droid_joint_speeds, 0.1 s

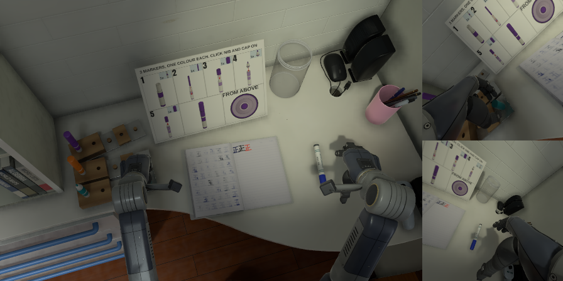R joints -57 34 52 118 -27 -98 -13, 458 -129 206, 0 0 -100, 100 0 0, 96, tips 15 -12 123, 21 106 124, 4 106 125, -13 107 122, -28 104 102. L joints 80 17 -61 97 19 -68 -5, 469 370 49, 0 0 -100, -98 -18 0, 32, tips 15 -23 124, 24 -70 125, 6 -70 125, -10 -40 66, -21 -39 59. Torso joints 580. Base. Camera 137 178 1132, 39 1 -92, 7 -100 1

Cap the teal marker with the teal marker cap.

[0.00, 0.00, 0.00, 0.00, 0.00, 0.00, 0.00, 0.00, 0.000, 0.000, 0.000, 0.000, 0.000, 0.000, 0.000, 0.000, 0.000, 0.000, 0.000, 0.000, 0.000, 0.000, 0.000, 0.00, 0.00, 0.00, -0.02, 0.00, 0.02, -0.01, 0.67, 0.000, 0.000, 0.000, 0.000, 0.000, 0.000, 0.000, 0.000, 0.000, 0.000, 0.000, 0.000, 0.000, 0.000, 0.000, 0.000, 0.000, 0.000, 0.00]
